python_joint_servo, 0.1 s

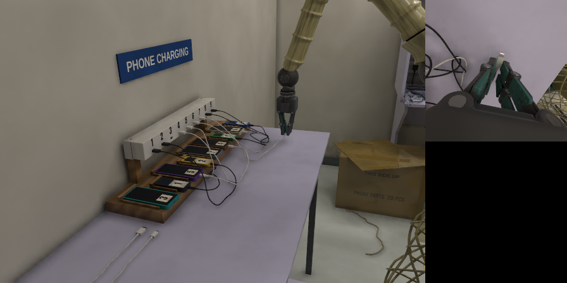R joints 149 24 -32 123 -3 -19 85, 489 -559 855, 0 1 -100, -86 51 0, 11. Torso joints 595. Base. Camera 901 799 1356, -6 -93 -36, -100 8 -5
arm.servo_j([2.605, 0.413, -0.558, 2.151, -0.055, -0.329, 1.479])
arm.gripper.move(0.011)
torso.move(0.595)
base.move(0.000, 0.000, 0.000)

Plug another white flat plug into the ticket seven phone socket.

arm.servo_j([2.626, 0.370, -0.473, 2.138, -0.155, -0.387, 1.436])
arm.gripper.move(0.000)
torso.move(0.596)
